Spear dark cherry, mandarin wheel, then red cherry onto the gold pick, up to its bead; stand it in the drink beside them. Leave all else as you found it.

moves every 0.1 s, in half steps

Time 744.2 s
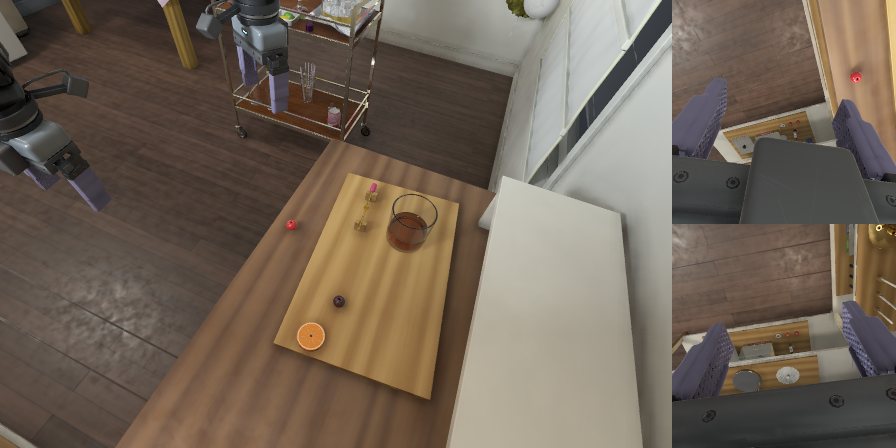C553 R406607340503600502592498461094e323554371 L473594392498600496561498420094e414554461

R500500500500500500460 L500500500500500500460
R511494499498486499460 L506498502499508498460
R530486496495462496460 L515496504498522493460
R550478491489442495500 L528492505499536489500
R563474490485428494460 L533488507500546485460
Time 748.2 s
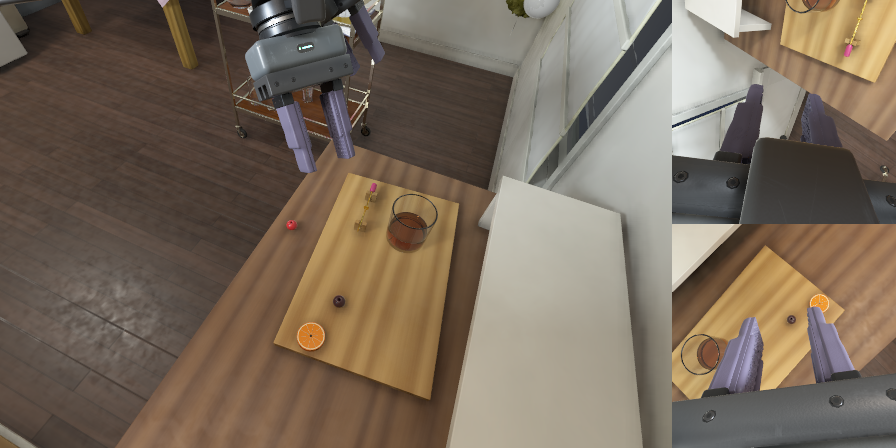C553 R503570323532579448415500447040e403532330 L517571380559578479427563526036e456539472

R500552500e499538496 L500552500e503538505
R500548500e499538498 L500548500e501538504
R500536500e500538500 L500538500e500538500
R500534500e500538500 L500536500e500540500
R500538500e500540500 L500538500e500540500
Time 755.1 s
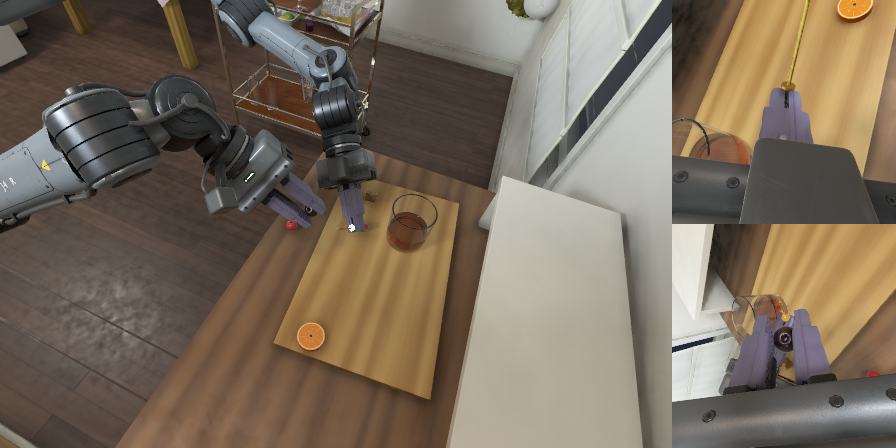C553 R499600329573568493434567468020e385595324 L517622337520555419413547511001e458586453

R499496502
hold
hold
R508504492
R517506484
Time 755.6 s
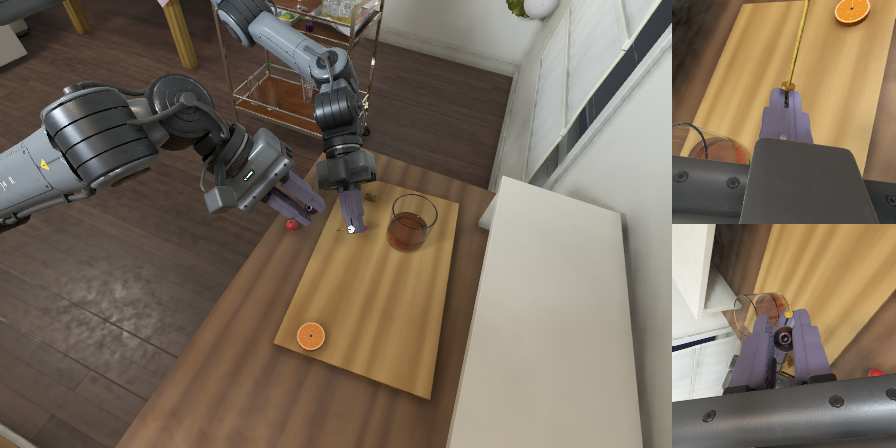C553 R500600328573568493434568469020e386595324 L517622336519554418413547511001e457585453

R521508477
R524510473
R521512477
R519510482
R515508490
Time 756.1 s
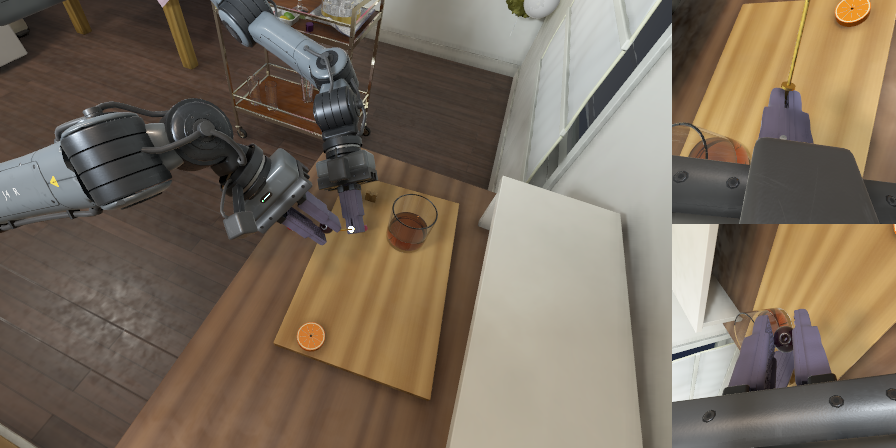C553 R505602322573568493434568468020e387592321 L517622336519554418413547511001e457586453

R509506496
R506508502
R506510508
R512518516
R517528523
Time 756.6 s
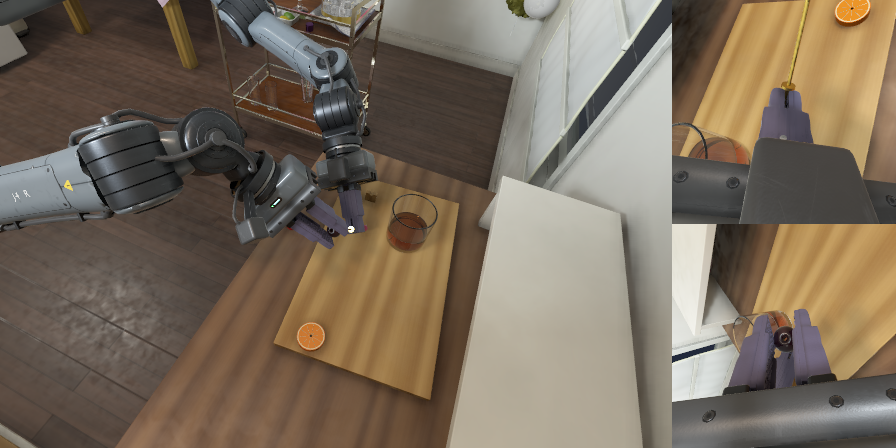C553 R508605323573568493434568468020e387592322 L517622336519554418413547511001e457585453

R521536530
R525538532e507508519
R522532527
R515524521500500500510
R508512510
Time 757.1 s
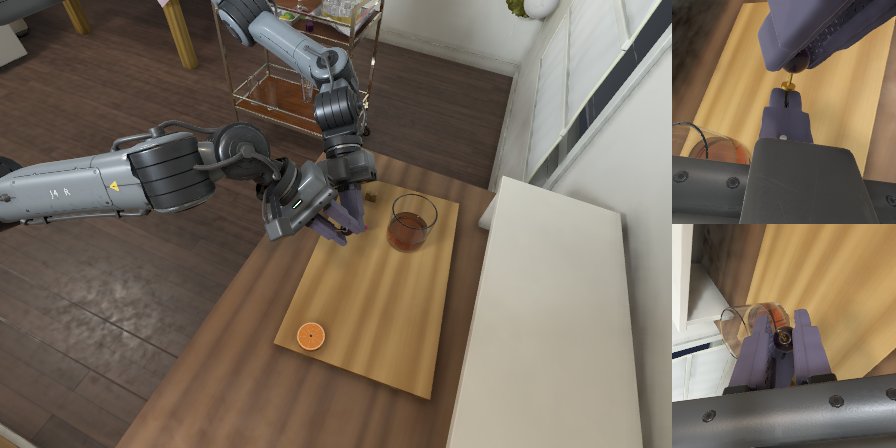C553 R514614330573568493434568468020e389593325 L517622336519554418413547511001e457585453

hold
R500500500
hold
R495492495
R489484487
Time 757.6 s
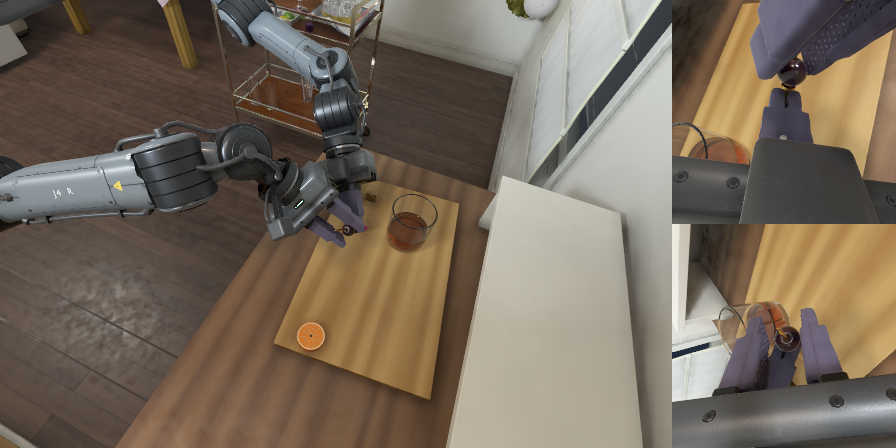C553 R514614331573568493434568468030e389593325 L517622336519554418413547511001e457585453

R488482482
R492486485
R496490493
hold
hold
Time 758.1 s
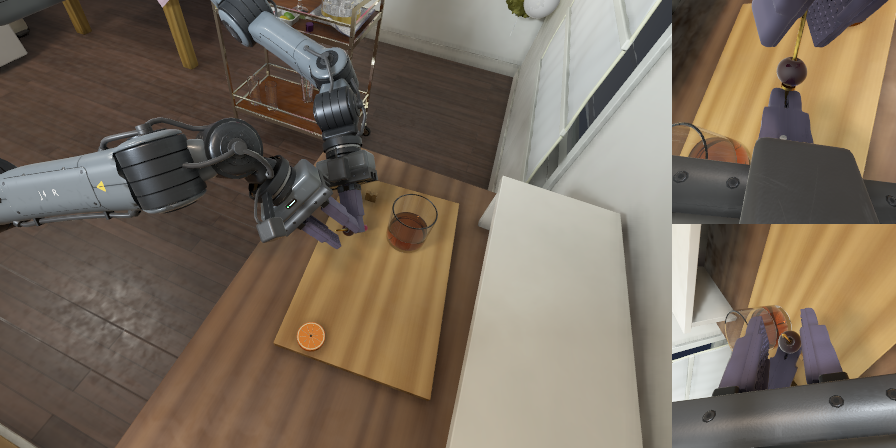C553 R512611328573568493434568468030e388593324 L517622336519554418413547511001e457585453

R500500500500500500478
hold
hold
hold
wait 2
R502502501
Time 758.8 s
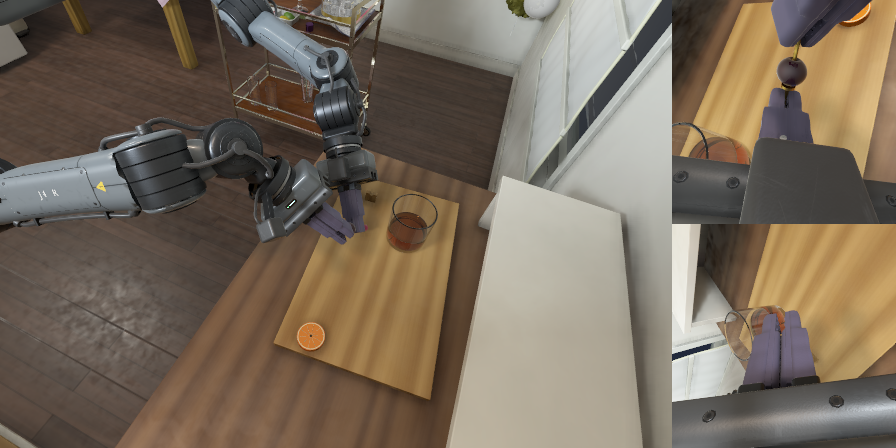C553 R512611328573568493434568468005e388593324 L517622336519554418413547511001e457585453

R505508505
R507514512
R507512512
hold
hold
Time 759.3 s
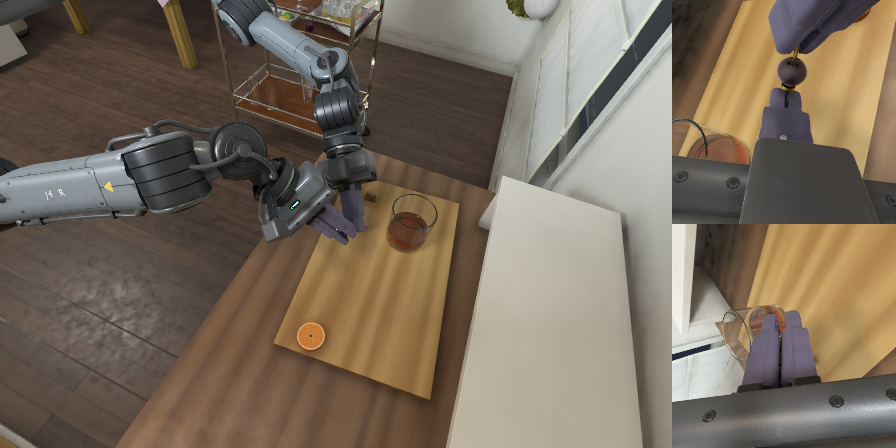C553 R513613329573568492434568468006e389593324 L517622337519555418413547511001e458586453

hold
R505510512
R510516517
R511520520
R511520522
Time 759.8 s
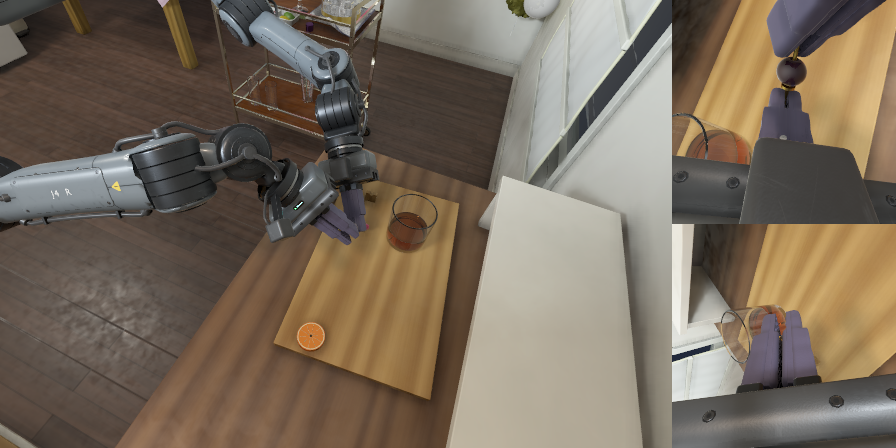C553 R514614330573568492434568469007e389593325 L518623338520555419412547511001e458586453

R509518519
L490484485
R504514516
hold
R503512513
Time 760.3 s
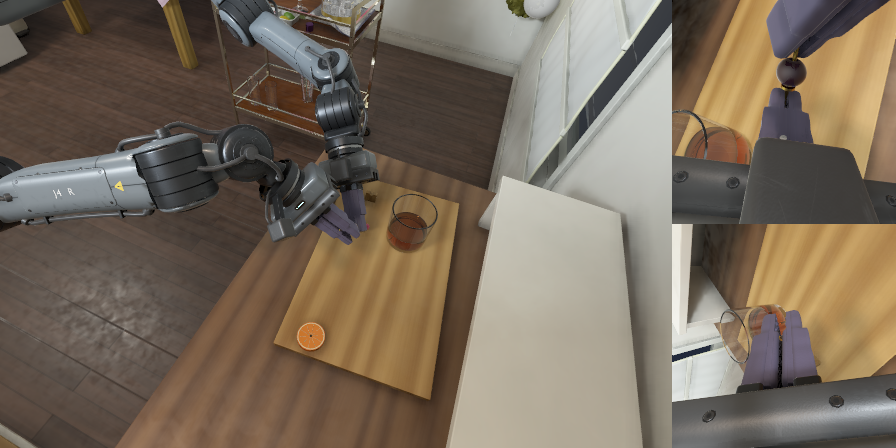C553 R515615330573568492434568469007e389593325 L518624338520556420412547510001e458586454

R496500505
R486486496502496501540
R473476501502496501540
R459468512499498502540
R450472517497500503540
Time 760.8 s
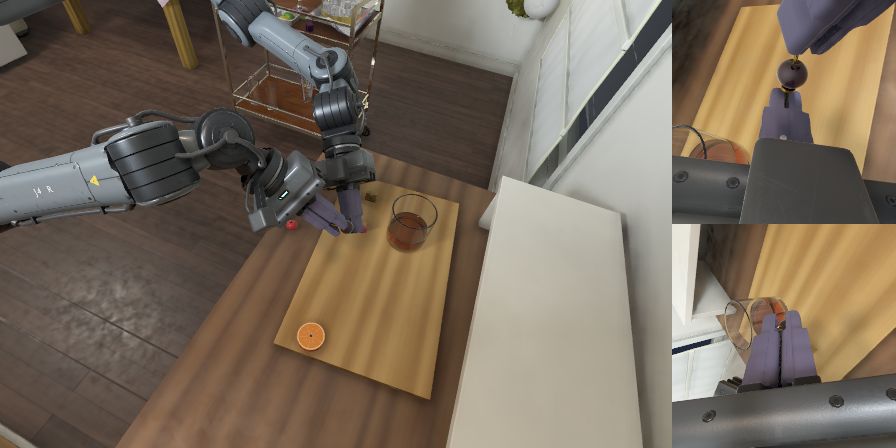C553 R508608331573568493434568468014e387594324 L517622336519554418413548511001e457586453

R448484517493502504540e481520509
R455508506483502510539e482514504
R460528495474502514500e485504494
R465536484471502517500e486496484
R469538477472502517500e490492483
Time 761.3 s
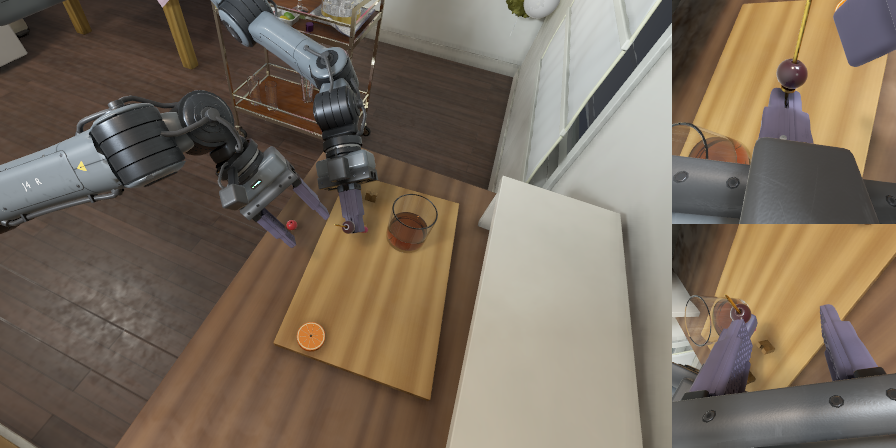C553 R496614330564573477426552457060e382596323 L517622336519554418413547511001e458585453

R476534467472502517500
R480532457472502519500
R489528447473502522500
R495526443475500522500
R500518446476500520500
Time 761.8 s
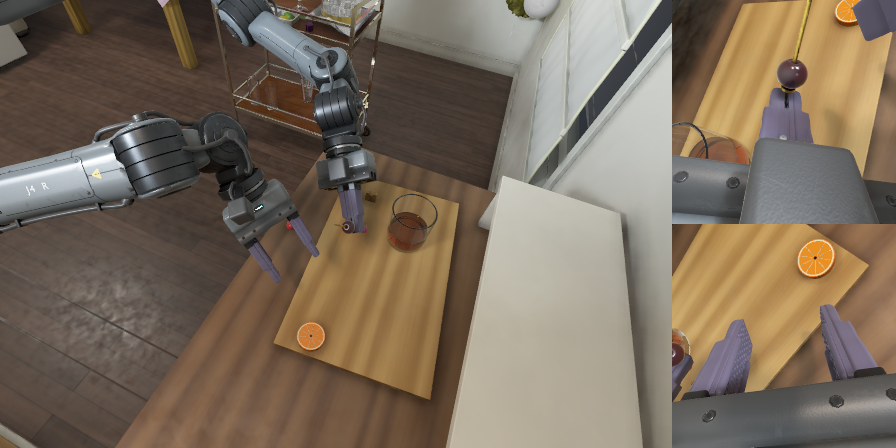C553 R492622317550576458418524448060e384591318 L517622336519554418413547511001e457585453

R500514452476502520500
R501510457478502521500
R504508462480500519500
R503506472486500515500
R500504484492500508500
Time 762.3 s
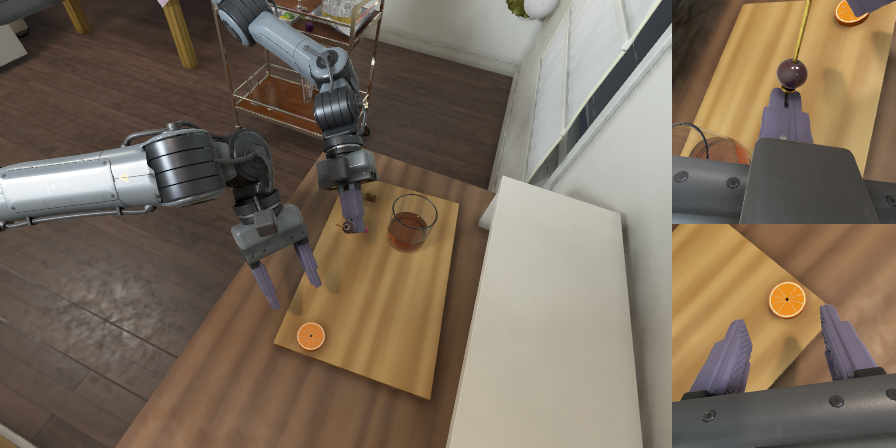C553 R493624307537575444416501446060e391585317 L517622336519554418413547511001e457585453

R500502494497500503500
hold
hold
R505514489500494500496
R511530476500488500500
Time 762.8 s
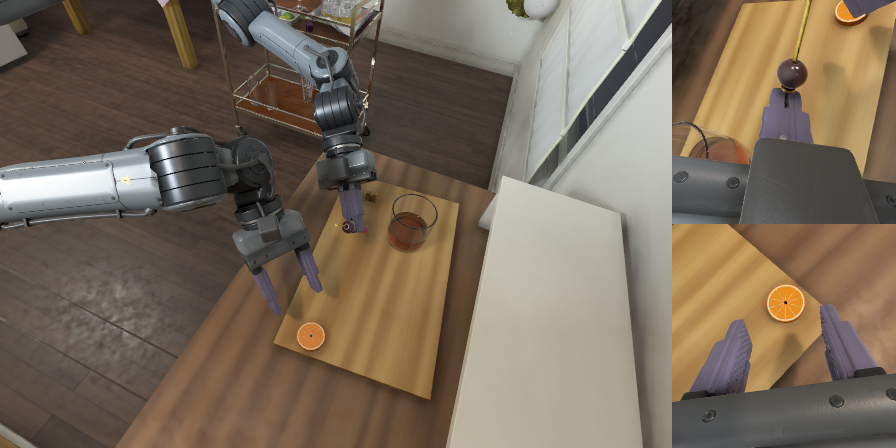C553 R494626305537575445417500444060e391584316 L517622337519554418413547511001e457585453

R520544464502482501500
R527552462502480501500
R528546466500486500500
R523538475
R517526484
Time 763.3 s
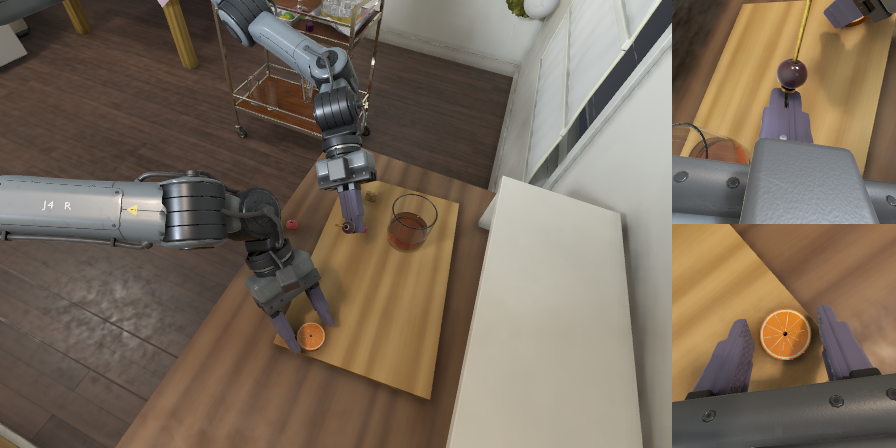C553 R500638296543575450424499435056e392577310 L517622336519554418413547511001e457585453

R509518490
R504508495
R502502499
hold
R500500500500500500484
hold
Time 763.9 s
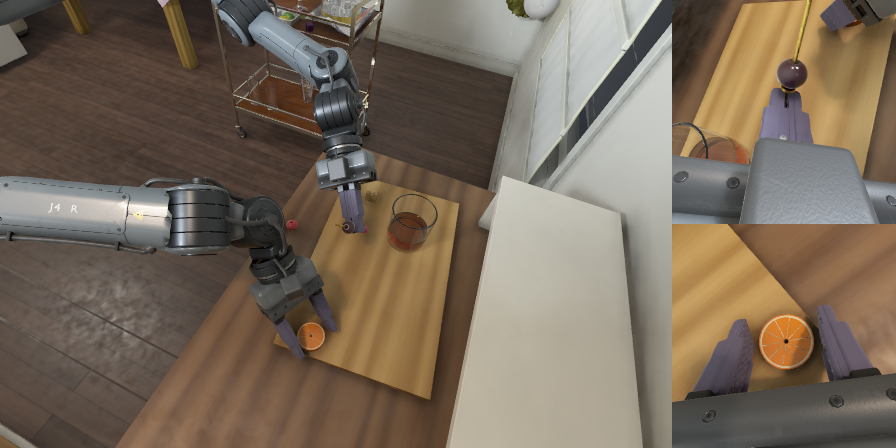C553 R501640295543575450424500435056e393576311 L517622336519554418413547511001e457585453

hold
hold
hold
hold
hold
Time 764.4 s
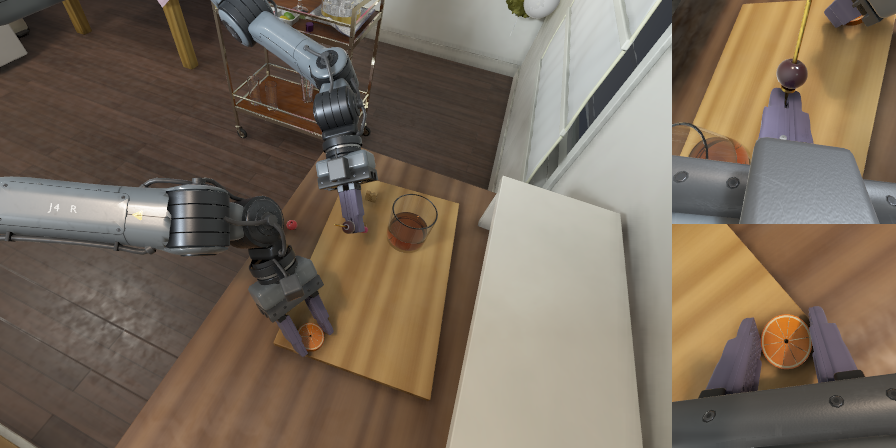C553 R501640295543575450424500435042e393576311 L517622336519554418413547511001e457585453

hold
R500480500 L495500505499500504500
R496460505502498499500 L489500509496500507500
R483450518508494494500 L484500512495500511500
R465450536515490490500 L477500515494500515500
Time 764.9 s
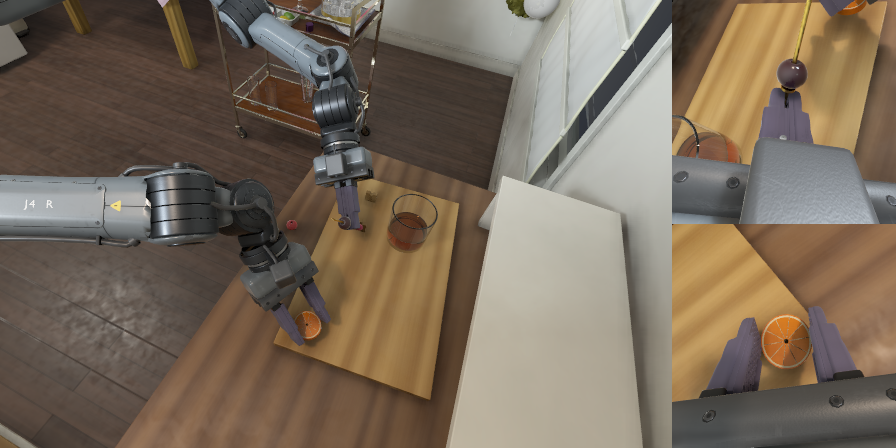C553 R498631298547575454426505432042e390576308 L514621338516553417410542510001e457587455

R453448551520488487500 L472500513493500517500
R452442564523486483500 L468502510496500515500
R460438570526484482500 L470502504496500515500
R470434573527484485500e461514491 L471502500496500514500
R480432573525486486500 L476502498495500511500
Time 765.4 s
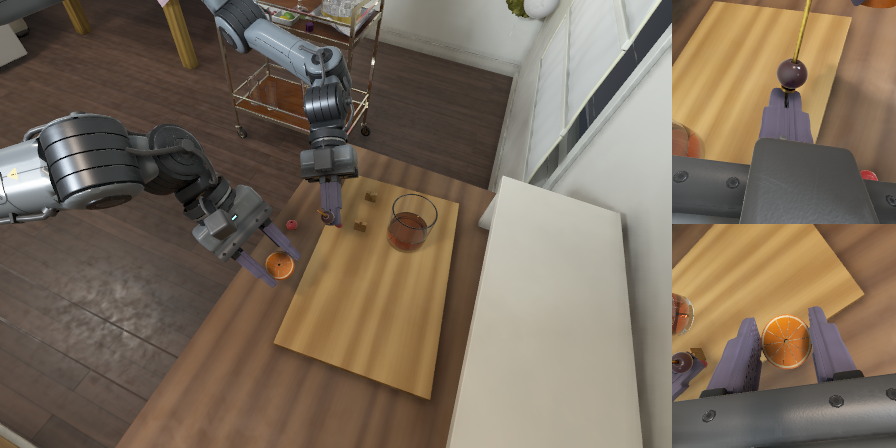C553 R488614316564574479439531427042e375580303 L506622340508551415405529508001e453592457

R491434570522486487500 L482502499495500511500
R497440565524486488500 L485502500497500510500
R501444558524486488500 L488500499498500506500
R501458544517490490500 L490502499499500504500
R502470532512492495500 L494502500499500504500
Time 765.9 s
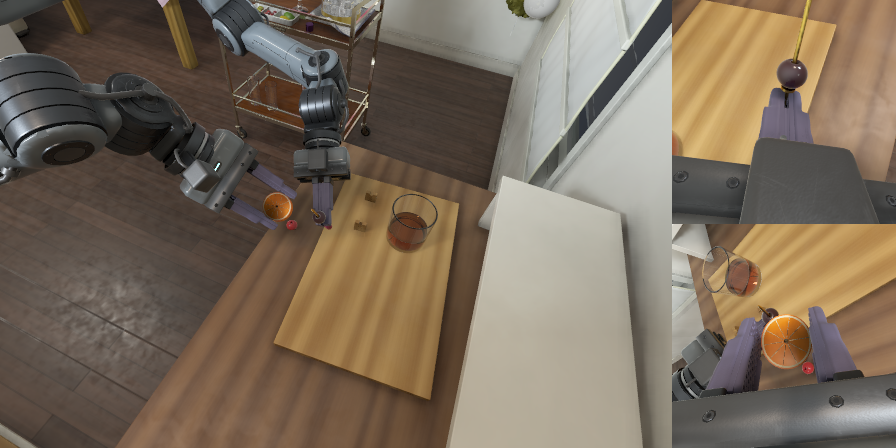C553 R487600331572569500451551429042e374581303 L502623340505550413403523507001e451594458

R503482519507494496500 L496500499
R504488509505498497500 L498500499499500502500
R499496504 L498500499
hold
hold
hold
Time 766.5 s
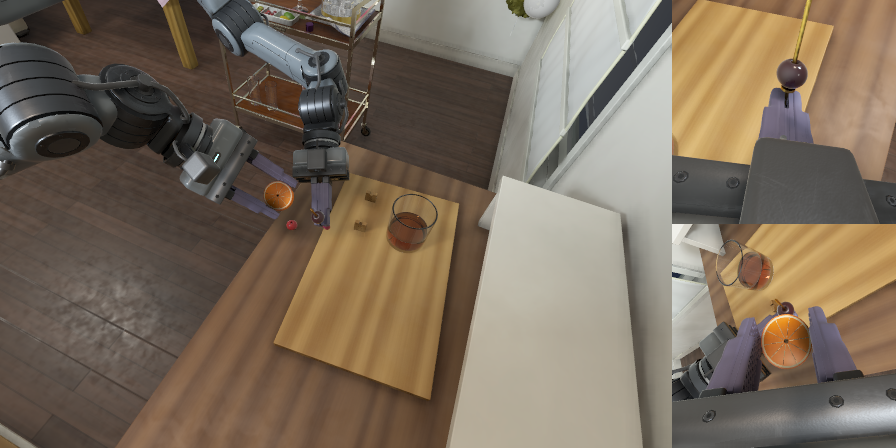C553 R487597333573568503453553430042e374580303 L502622340504550413403521507001e451594458

R512502495
R523502492
R534502490
R537502487
R532502488
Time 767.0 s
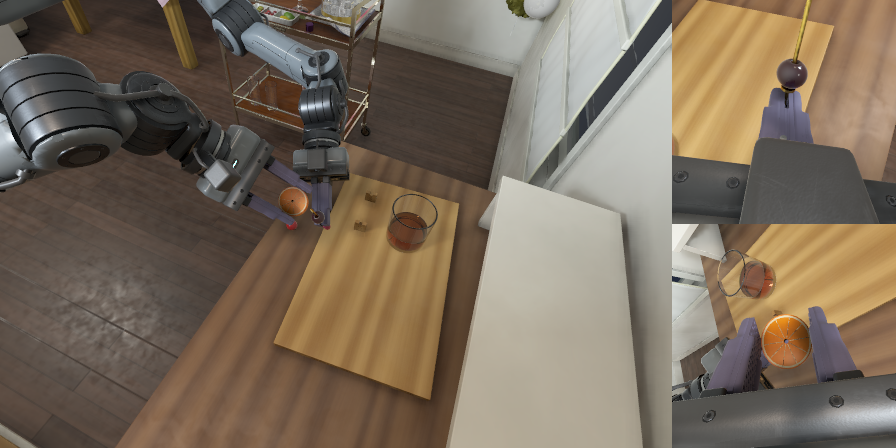C553 R494598331573568503453553430042e378580304 L502622340504550413403521507001e451594458

R527504493
R519506497
R513508499
R507512504
R504514507
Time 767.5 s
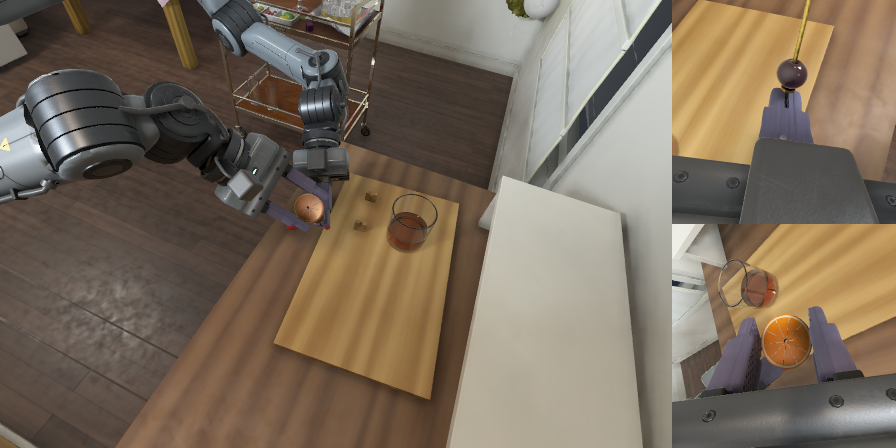C553 R499600330573568503453553429042e381580306 L502622340504550413403521507001e451594458

R503510505
hold
hold
hold
R504518509
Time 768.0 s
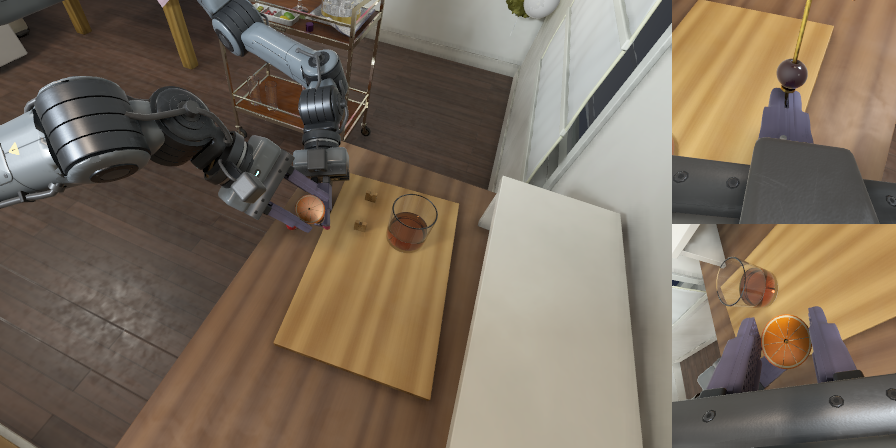C553 R499601331573568503453553430042e381580306 L502622340504550413403521507001e451594458

R508536517
R509542519
R508534515500500500511
R504520507
hold
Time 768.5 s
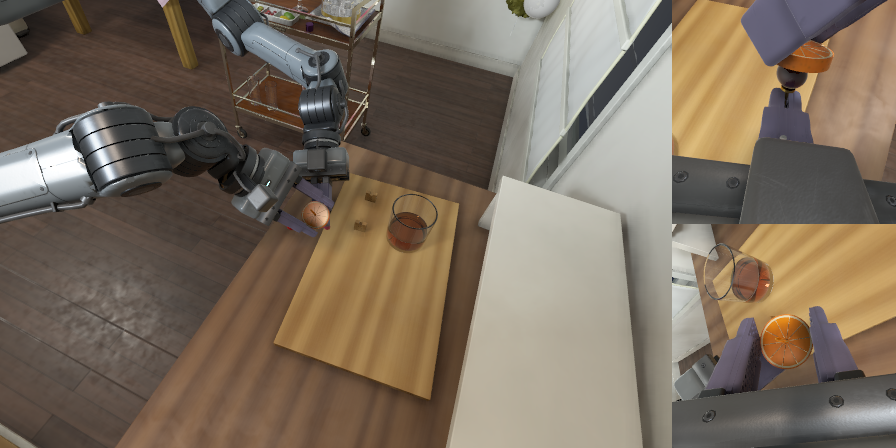C553 R501610335573568503453554430044e381584309 L502623340504550413403521507001e451594457

hold
hold
hold
R500498500
R497488497
R494480492
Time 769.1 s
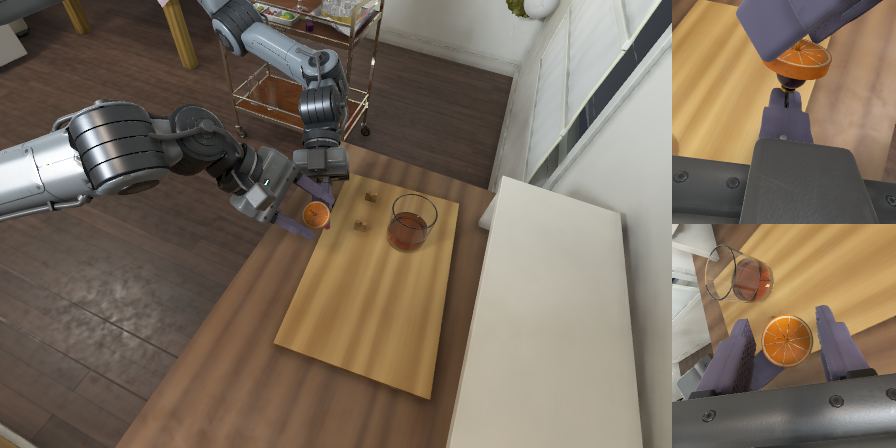C553 R501608334573568503453554430053e381583308 L502622340504550413403521507001e451594458

hold
R499496498
hold
R500500500500500500460
R500500500500500500460
R500500500500500500460
hold
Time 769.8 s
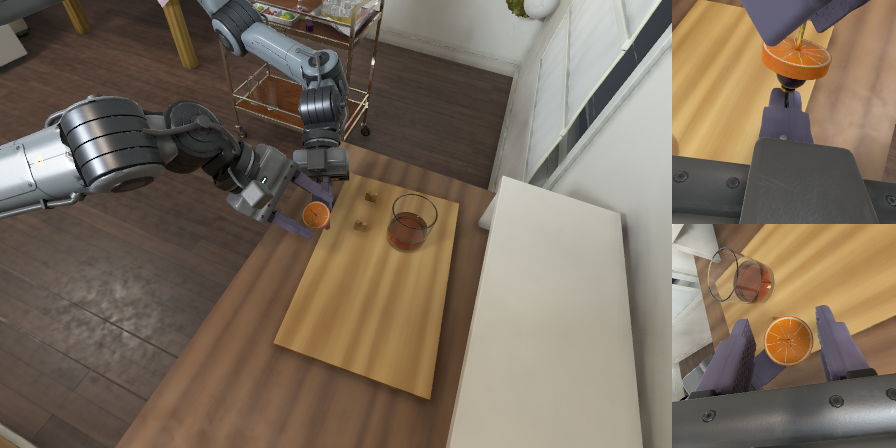C553 R500607333573568503453554430053e381583308 L502622340504550413403521507001e451594458

hold
R500500500500500500465
hold
hold
hold
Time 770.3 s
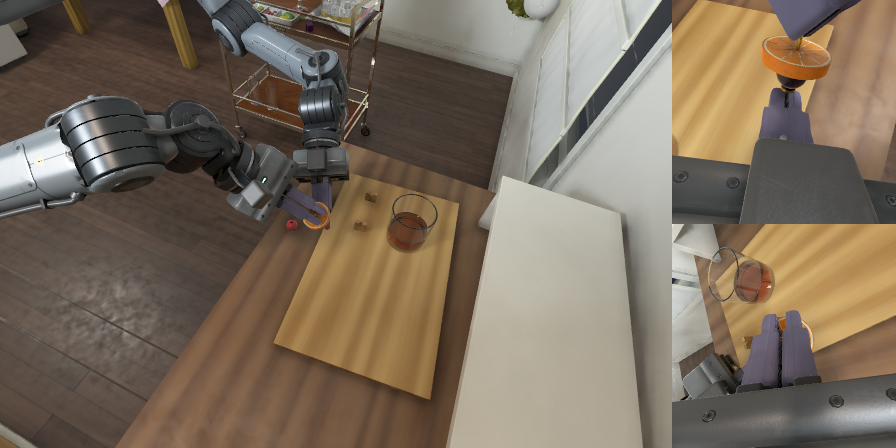C553 R500607334573568503453554430006e381583308 L502623340504550413403521507001e451594458

hold
R501506502
R504516507
R504518509
hold
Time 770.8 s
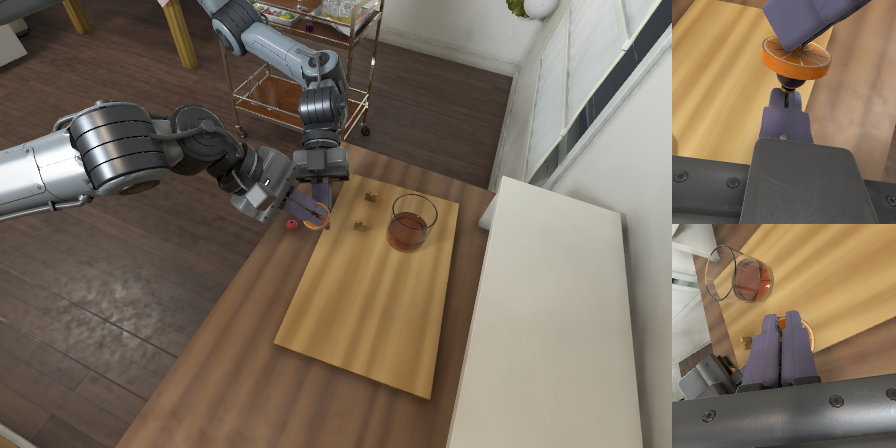C553 R501609335574568503453554430006e381584308 L502623340504550414403521507001e451594458

hold
hold
R502514507
R503524511
R505528514
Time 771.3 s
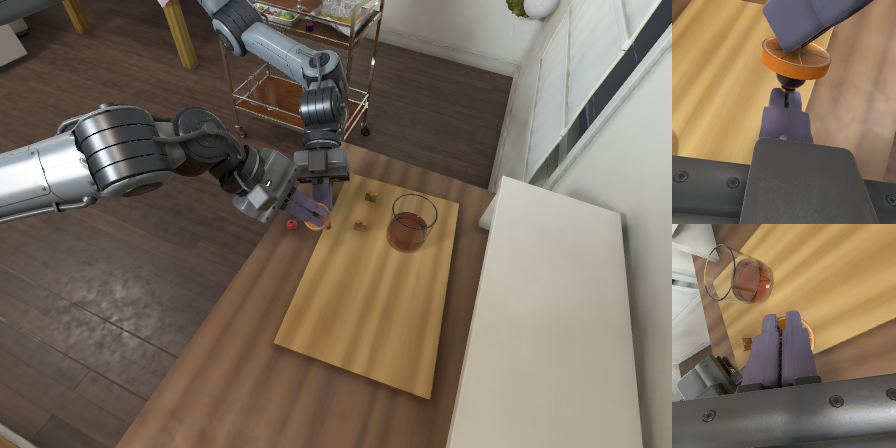C553 R502610335574567502453554430007e381584309 L503624341505551414403521507001e451594458

R505530514
R503528513
hold
hold
hold
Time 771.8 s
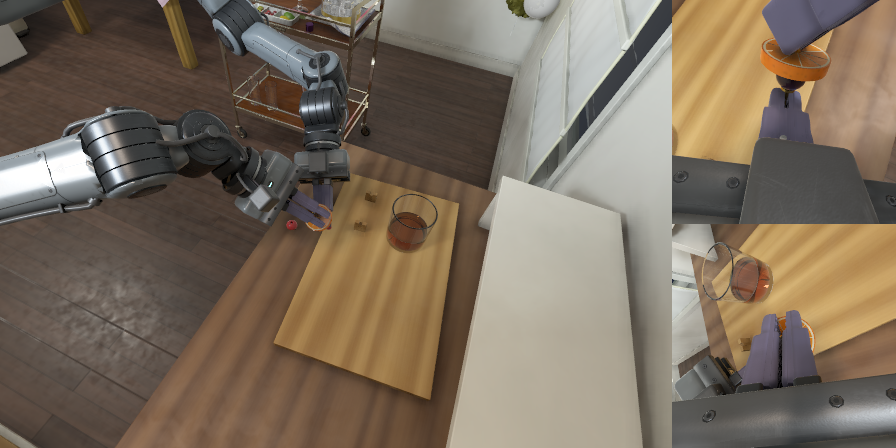C553 R502611336574567502453553430007e381585309 L503625342505553415402521507001e451594458

R503528513
R504534516e501516513
hold
hold
hold
